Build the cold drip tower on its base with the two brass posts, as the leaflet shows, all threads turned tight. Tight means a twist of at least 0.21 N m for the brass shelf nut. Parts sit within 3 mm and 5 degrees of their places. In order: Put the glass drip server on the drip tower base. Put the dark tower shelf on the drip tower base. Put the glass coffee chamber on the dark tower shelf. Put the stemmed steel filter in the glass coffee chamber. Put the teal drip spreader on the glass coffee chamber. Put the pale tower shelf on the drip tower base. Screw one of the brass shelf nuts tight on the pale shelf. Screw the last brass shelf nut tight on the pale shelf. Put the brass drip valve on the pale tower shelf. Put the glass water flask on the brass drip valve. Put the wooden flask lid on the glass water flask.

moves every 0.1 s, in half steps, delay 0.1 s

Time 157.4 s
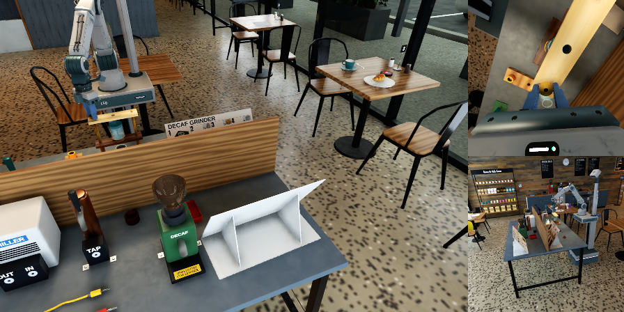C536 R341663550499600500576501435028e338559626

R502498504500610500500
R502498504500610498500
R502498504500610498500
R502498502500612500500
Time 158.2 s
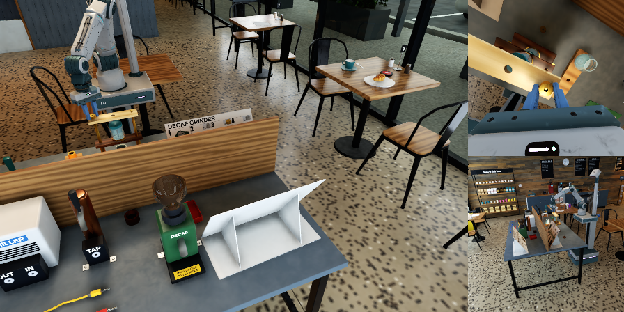C536 R341663550499600501434500425028e351563627

R502498502498612500500
R502498502498612500500
R502498502500604500500e552528502
R502498502500568500500
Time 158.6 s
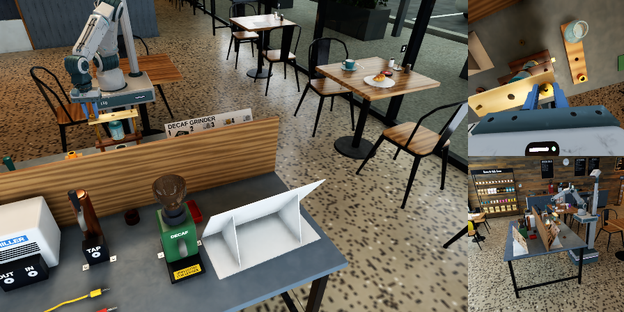C536 R341663550499600500400499493028e358566628

hold
hold
hold
R500498502500498500511
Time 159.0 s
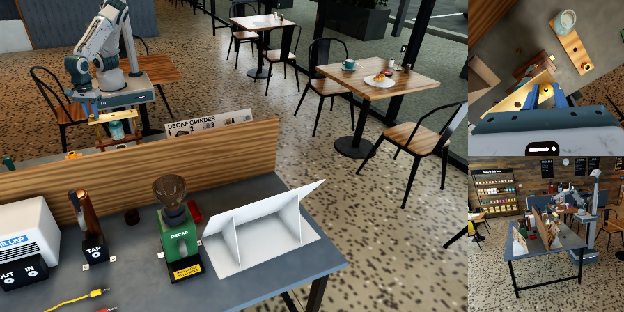C536 R341663550499600500401499515028e363569628

hold
hold
hold
R500500500500474500500
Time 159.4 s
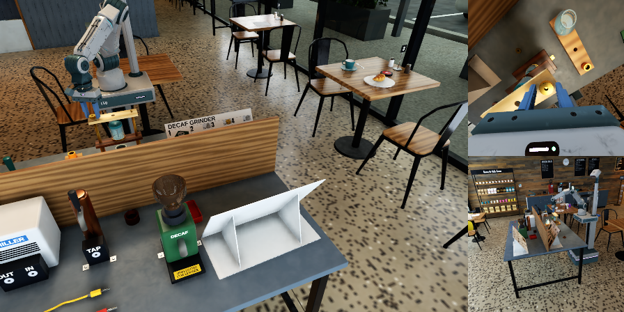C536 R341662551499600500401499514039e363568628

R500500500500430500500
R498500500500398500500
R498500498500384500500
R500500500500382500500
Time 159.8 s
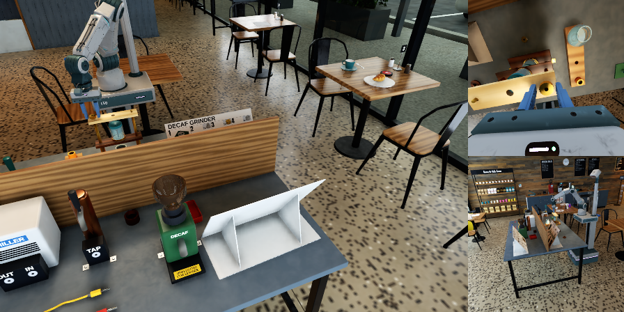C536 R341663551499600500407499463039e359566628

R502500500500382500500
R500500500500382502500
R500500500500382502500
R500498500500384500500
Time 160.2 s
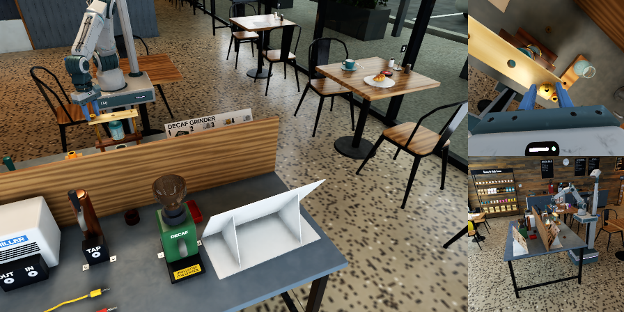C536 R341663550499600500466499406039e351563628

R500500500502384500500
R498500500502382500500
R500500500500382500500
R500498500500382500500
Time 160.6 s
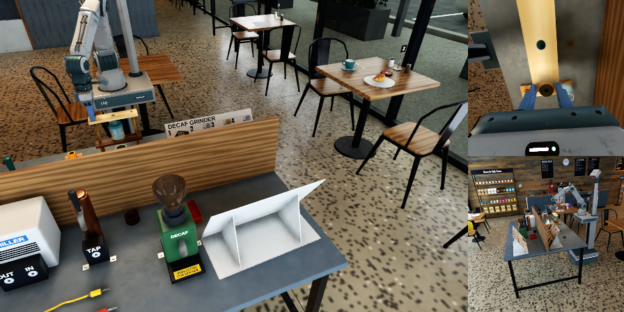C536 R341663550499600500546501411039e344561627

R500500500500382500500
R500500500500382500500
R500500500500384500500
R500500500500384500500
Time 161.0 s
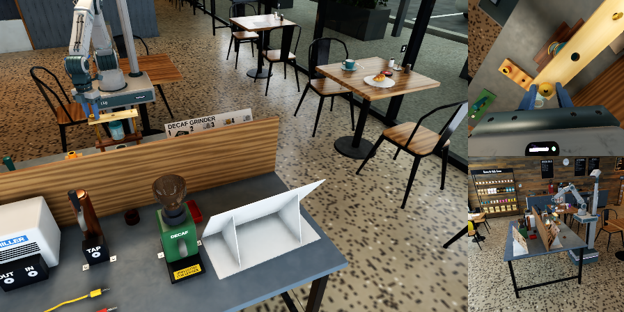C536 R341663550499600500597501475039e337559626

R500500500500382500500
R500500500500382500500e480498496
R500498500500382502500
R500500500500382502500
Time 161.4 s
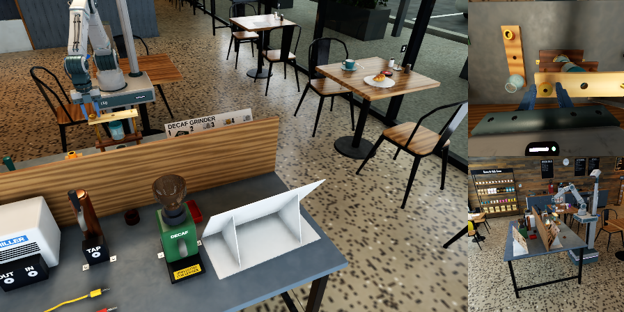C536 R341663550500600500584500555039e332559625

R500500500500382500500
R498500500500384500500
R500500500500384500500
R500500500500382500500
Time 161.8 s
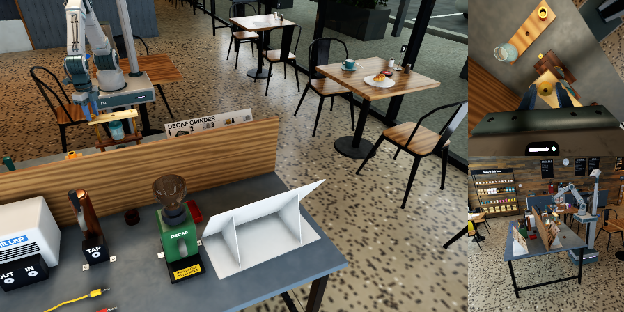C536 R341663550499600500516500599039e327559624

R500500500500382500500
R498500500500382500500
R500500500500382500500
R500500500500382500500
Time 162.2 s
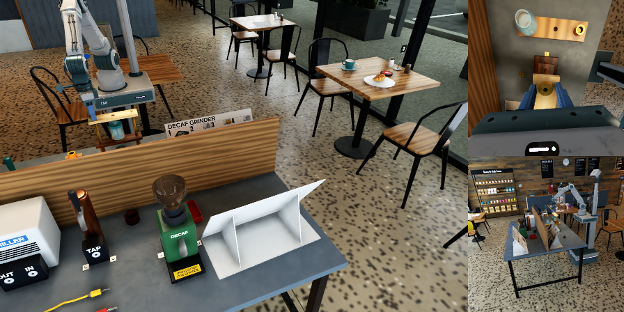C536 R341663550499600500437500578039e321559623

R500500500500382500500
R500500500500408500500
R500500500500452500500
hold
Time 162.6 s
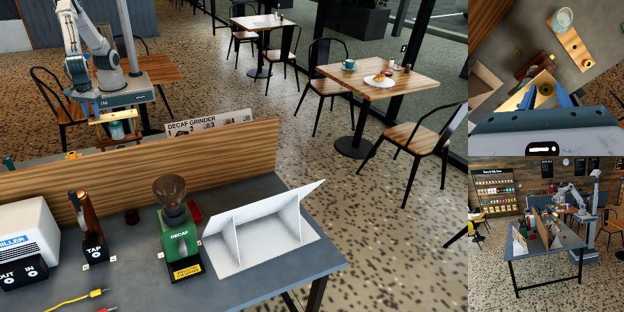C536 R341663550499600500401499517039e316560621

hold
R500500500500502500461
hold
hold
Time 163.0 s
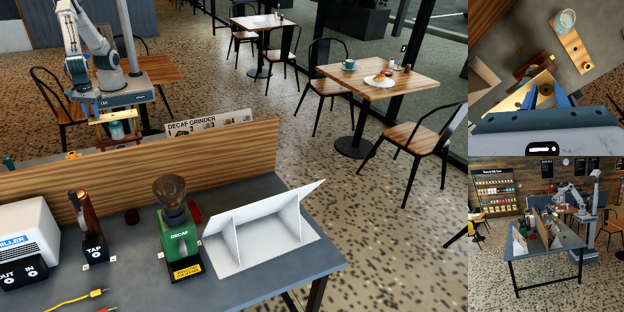C536 R341663550499600500401499515028e315560621

hold
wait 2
R500500500500544500500
R500500500500588500500
R500500500500610500500
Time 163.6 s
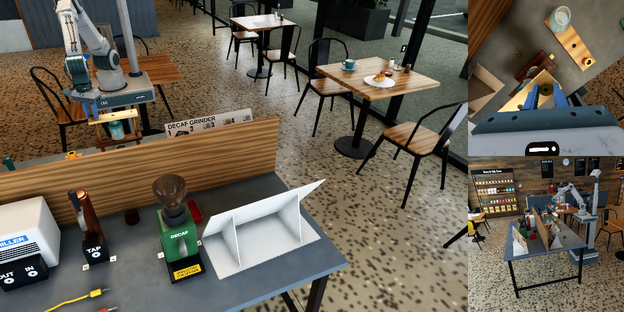C536 R341663550499600500406499534028e316560621

R500500500500612500500
R500498500500612500500
R500498502500612500500
R500498502500612500500
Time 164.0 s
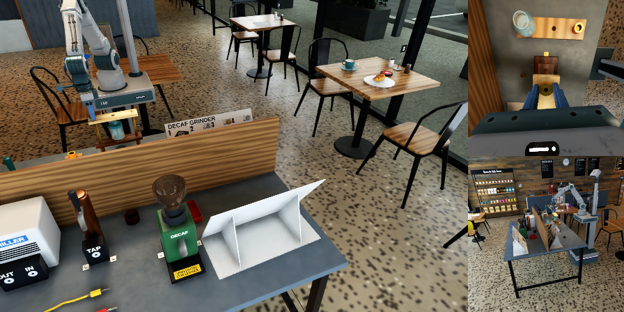C536 R341663550499600500458499591028e321559623

R500498502500612500500
R500498502500612500500
R500498502500612500500
R500498502500612500500
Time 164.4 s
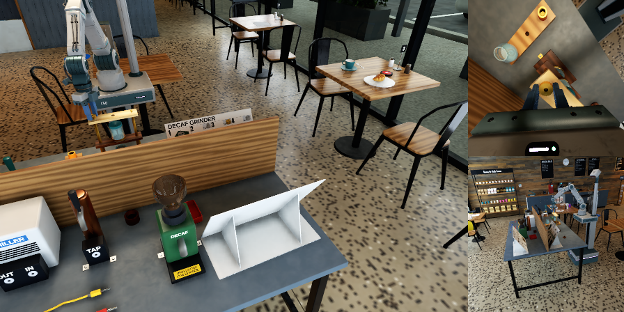C536 R341663550499600500536500593028e327559624

R500498502500612500500
R500498504500612500500
R500498504500612500500
R500498504500612500500
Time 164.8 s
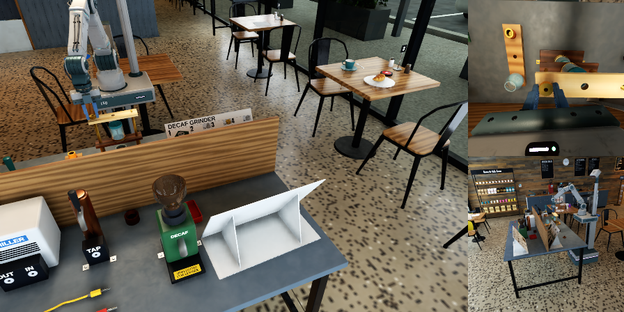C536 R341663550499600500592501540028e332559625

R500498504500612500500
R500498504500612500500
R500498504500612500500
R500498504500612500500e536504506
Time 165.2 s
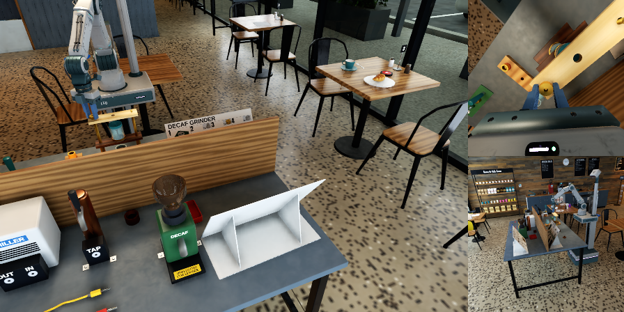C536 R341663550499600500593501462028e337559626

R502498504500612500500
R502498504500612500500
R502498504500612500500
R502498504500612500500
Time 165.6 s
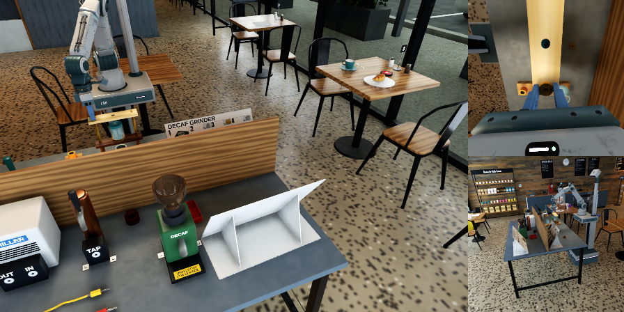C536 R341663550499600500538501407028e344560626

R502498504500612500500
R502498502498612500500
R502498502498608500500
R502498502498590500500
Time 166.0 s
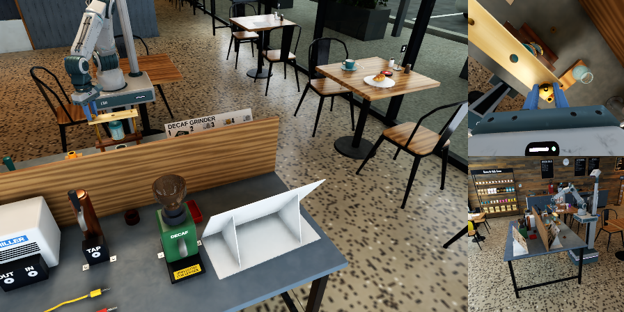C536 R341663550499600501460500408028e350562627

R502498502498572500500
R502498502498562500500
R502498502500556500500
R502498502500536500500
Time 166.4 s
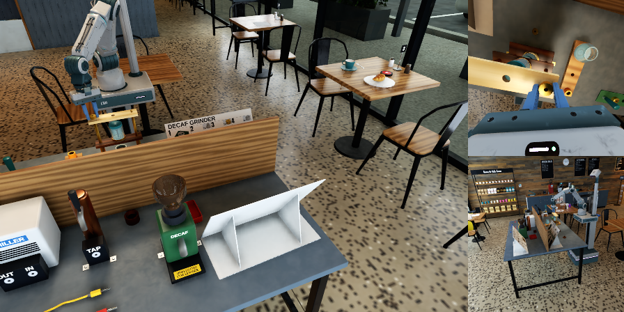C536 R341663550499600500421500439028e355564627

hold
hold
R502498502500520500500
R502498502500534500500
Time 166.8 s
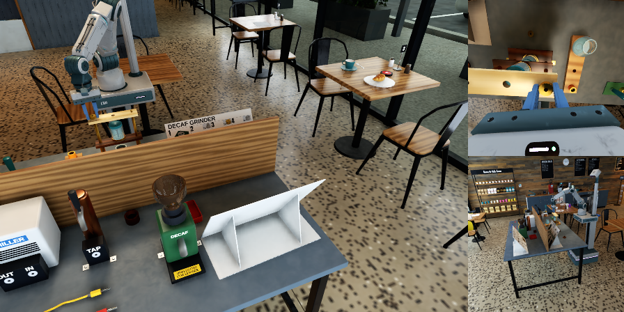C536 R341663550499600500414499448028e357565628

R502498502500528500500
hold
hold
R502498502500518500500
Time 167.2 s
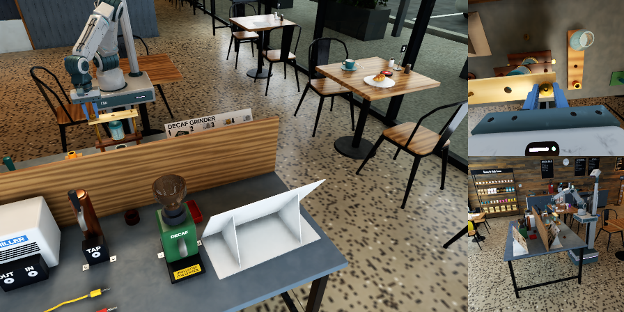C536 R341663550499600500407499462028e358566628

R502498502500532500500
R502498502500526500500
hold
hold
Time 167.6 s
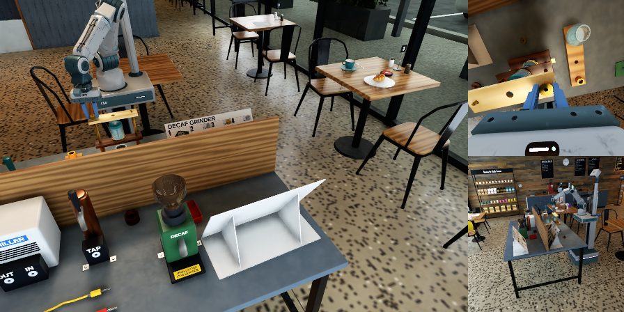C536 R341663550499600500403499476027e360566628

R502498502500502500517
hold
hold
hold
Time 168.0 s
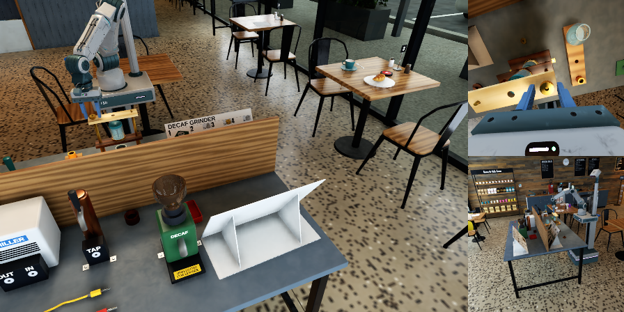C536 R341663551499600500403499478044e360566628

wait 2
R498476500
R500454500500496500500
R506438500500474500500
R514440502502450500500
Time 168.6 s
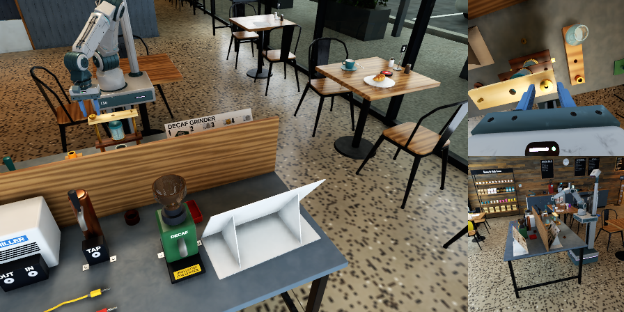C536 R341658550499600500403499477044e359565630

R530446502500432500500
R546456504500426498500
R568472506500422498500
R578492506500424498516
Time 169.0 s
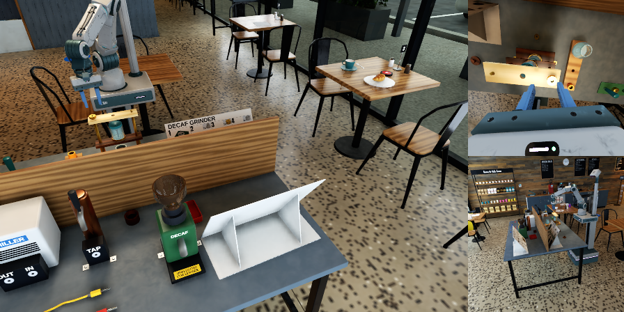C536 R347647551499600500421499438044e354560634

R572510510500432500500
R554520514502446502500
R528514510502470502500
R510506504500488500500
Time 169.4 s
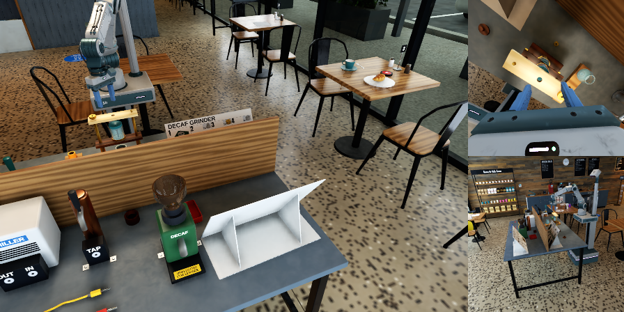C536 R361648553499600500459500409060e355560636

hold
hold
B501500500
B509500500
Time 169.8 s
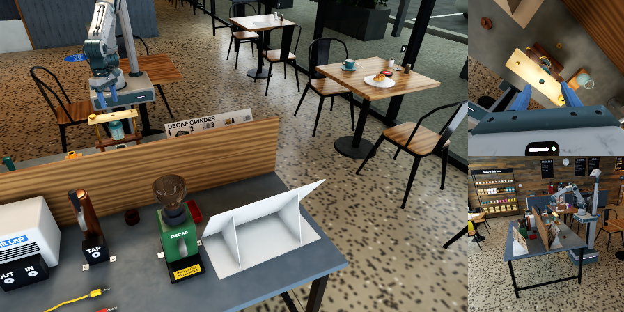C536 R362648554499600500464500407060e355560636

B524500500
B541500500
B551500500
B553500500
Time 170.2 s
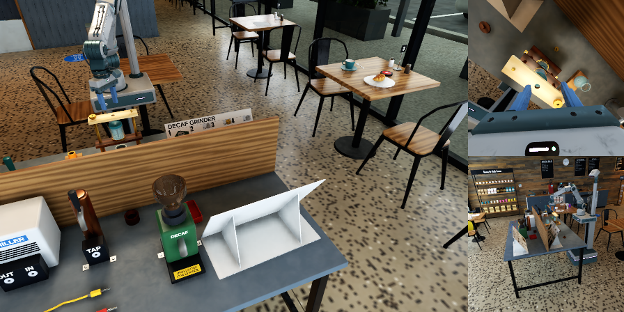C536 R365648546499600500464500407060e359560628

B547500500
B534500500
B517500500
hold
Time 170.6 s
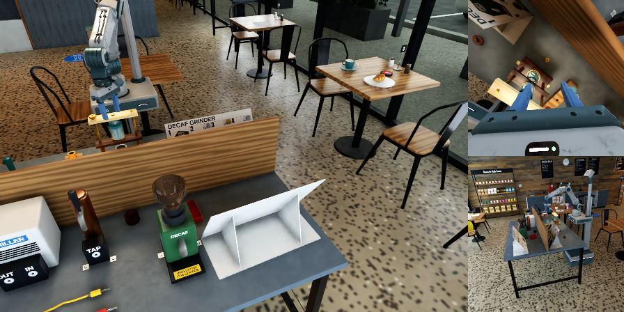C536 R373649528499600500464500407060e366560610

hold
hold
hold
hold
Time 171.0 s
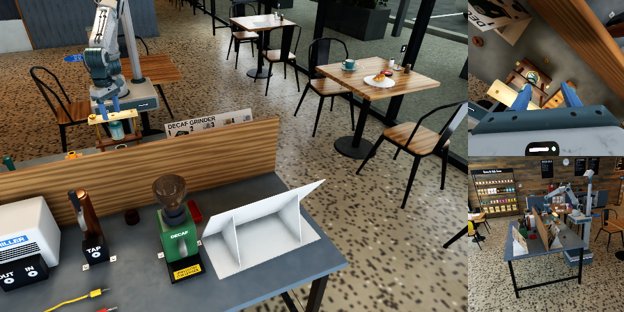C536 R373648527499600500464500407060e366560610

hold
R500534500
R500572498
R500600498
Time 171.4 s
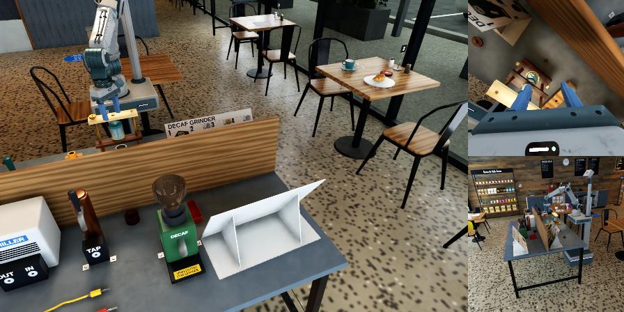C536 R373650527499600500464500407060e367560609

R498606498
R498610500
R500612500
R500612500
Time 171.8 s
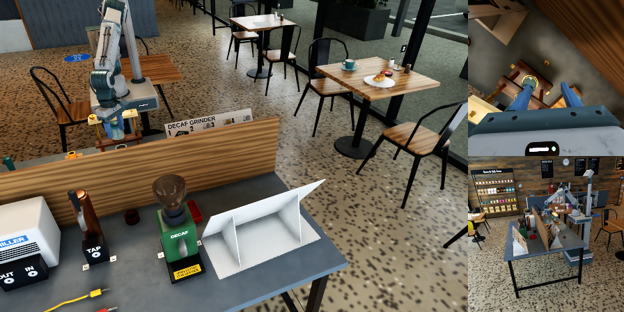C536 R373672527499600500464500407060e372567602

R500610498
R498610498
R500612500
R500612500
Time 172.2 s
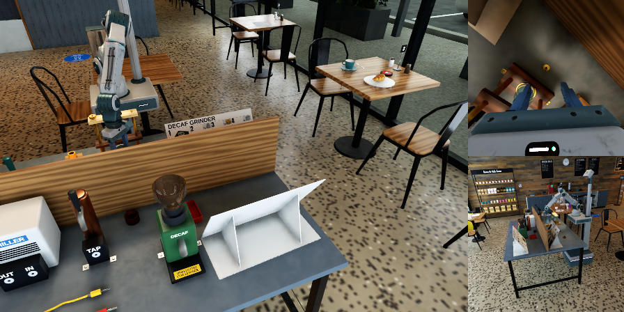C536 R373695527499600501464500407060e376577592

R500608500
R500596500
R498580500
R500548500
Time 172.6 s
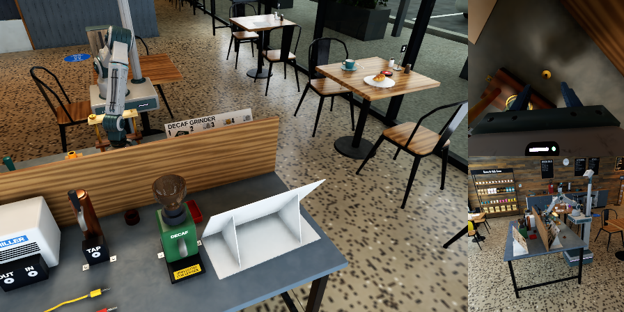C536 R373717527499600501464500407060e378590582

hold
hold
hold
hold
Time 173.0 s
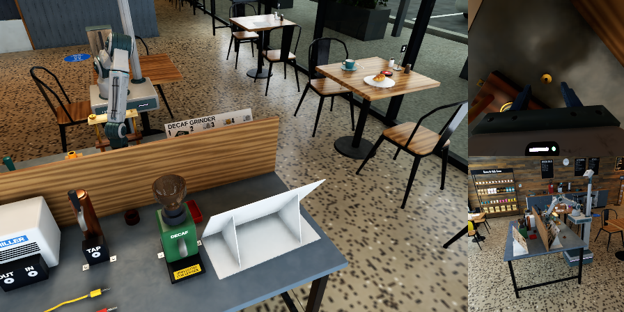C536 R373723527499600500464500407060e378594579

R500522498
R500542498
R500550500
R500544500500502500500
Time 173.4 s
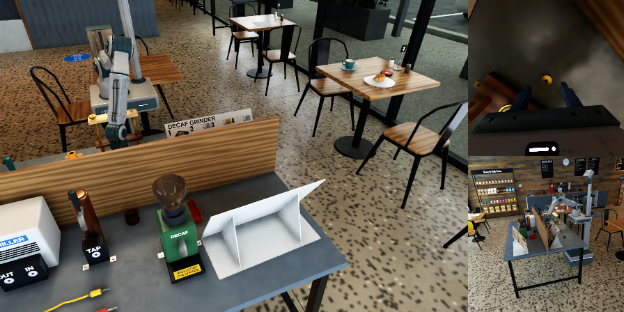C536 R373727527499600500464500407060e378597578

R498540500
R498538500
R500524500
hold
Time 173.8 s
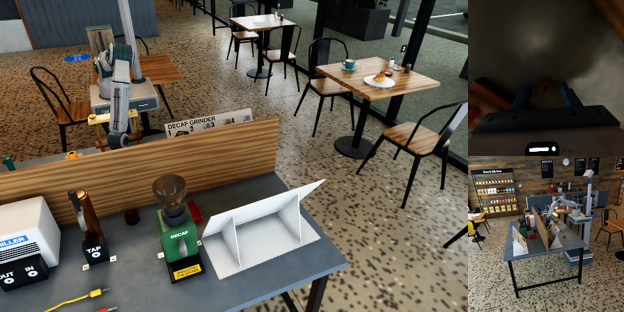C536 R373736527499600501463500407060e378604574

hold
R500498500500500500460
R500500500500500500460
R500500500500500500460
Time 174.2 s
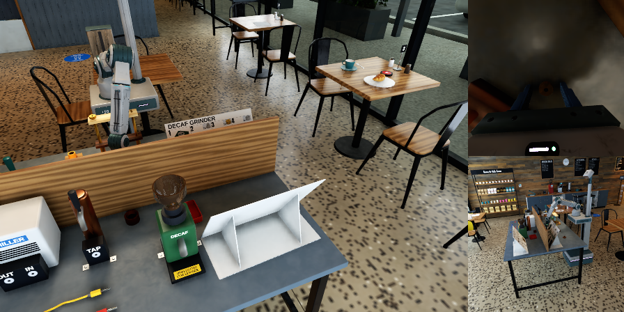C536 R373737527499600500463500407043e378604574

R500500500500500500490
R500500500500500500490
R500500500500500500490
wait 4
R500482500500490500500
R500460500500476500500
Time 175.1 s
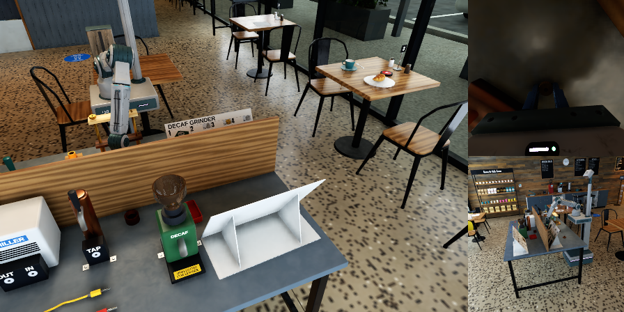C536 R373737527499600500464500407027e378604574

R500438500500450500500
R500428500500426500500
R500422500500414500500
R498420500500410500500
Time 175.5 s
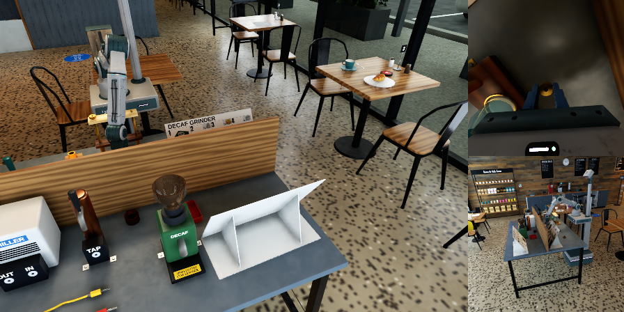C536 R373724527499600500503500400027e375595577

R498418502502408502500
R500418502502408502500
R500420502500408500500
R498422504500408500500
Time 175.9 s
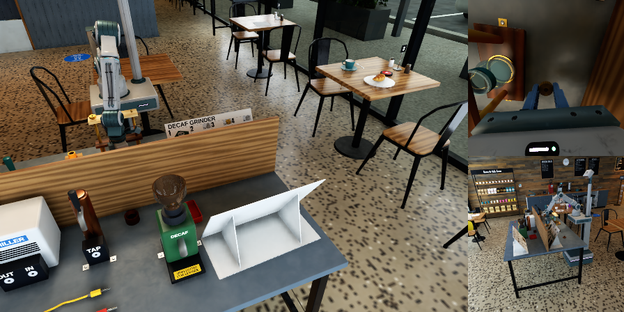C536 R373707527499600500563501423027e367582581

R498422504502408500500
R500422504502408500500
R500424504500408500500
R498424506500406500500
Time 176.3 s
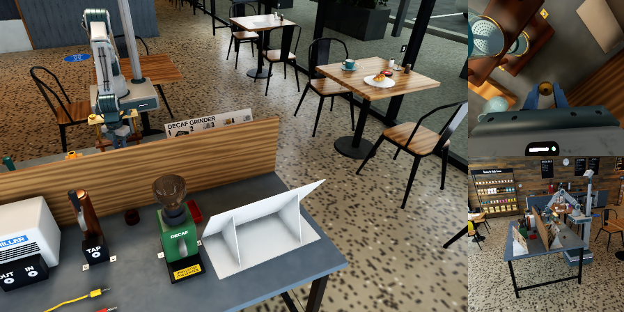C536 R373692528499600500597501478027e358572587

R498426508500406500500
R496428510502408500500
R496432512502408500500
R496436516500408500500
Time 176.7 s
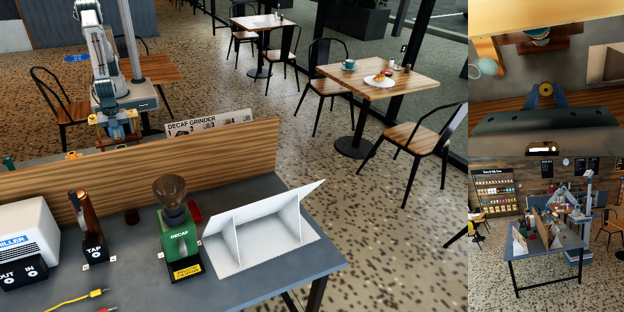C536 R372677529499600500591501542027e349564593

R494444522500408500500
R492452530500408500500
R492460536500408500500
R494466538500406500500
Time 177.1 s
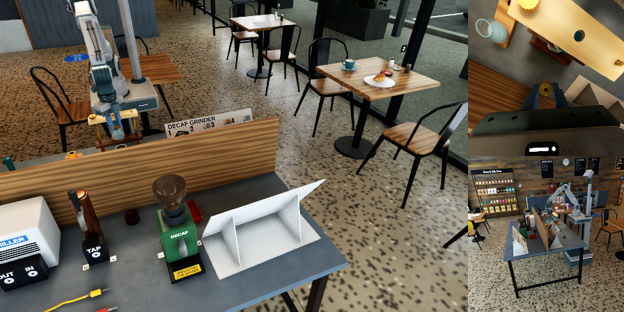C536 R371665534499600500546500589027e341558599

R496468538500406500500
R498468534502408500500
R500466532500408500500
R502468532500408500500
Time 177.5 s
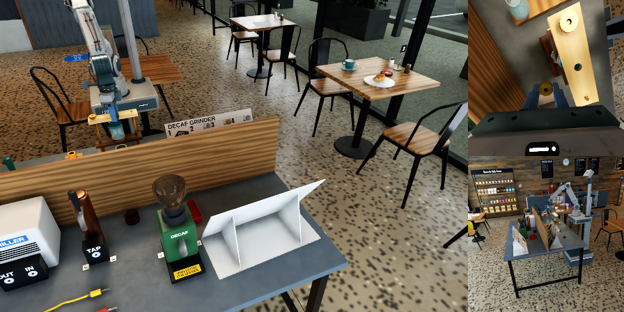C536 R370659542499600500482500598027e336553606

R504470534500408500500
R506476534500406500500
R510482538500406500500
R512488544500408500500
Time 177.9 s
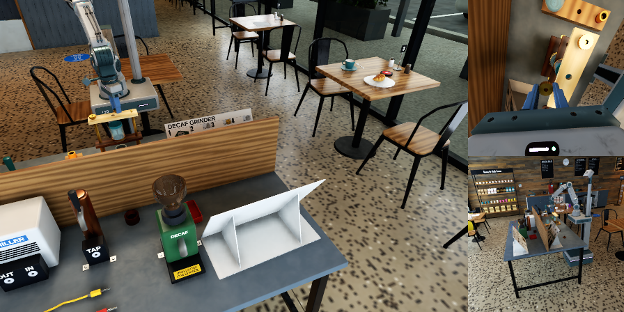C536 R371653549499600500425500566027e333550613

R514494550500408500500
R514502556500408500500
R516510560500406500500
R516514560500410500500
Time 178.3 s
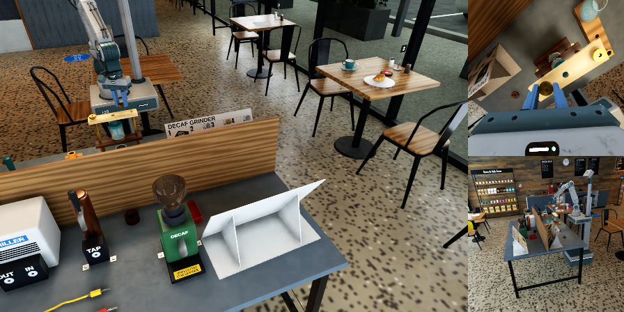C536 R373653559499600500400499507027e332548620

R516518556502422500500
R514518548502438500500
R508512528500464500500
R502504510500486500500
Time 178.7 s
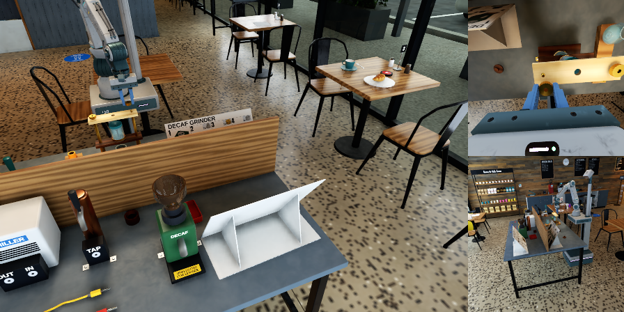C536 R376656570499600500410499456027e332546625

hold
hold
hold
hold
R510508480
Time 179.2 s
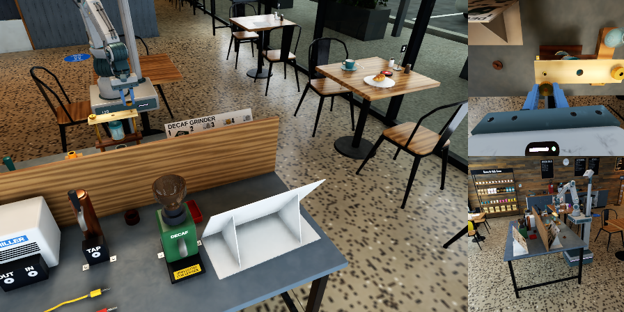C536 R376657570499600500411499454027e332546625

R518516464
R514520468
R506516488
R500514502
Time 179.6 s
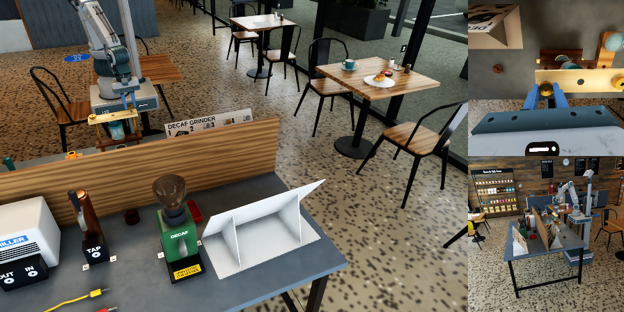C536 R379659565499600501411499454027e332548618

R500518502
R500514498
R500506500
hold
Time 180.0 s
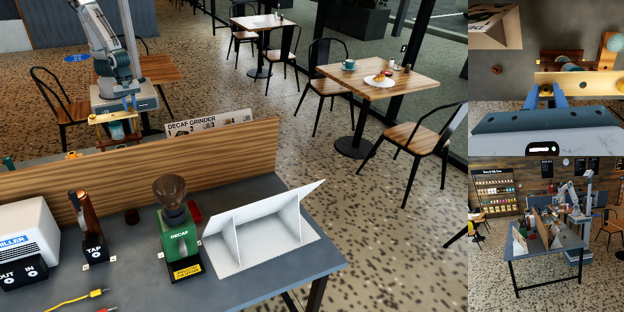C536 R379662565499600500411499454027e332549616

hold
R500506500500544500500
R500506500500590500500
R500506500500614500500
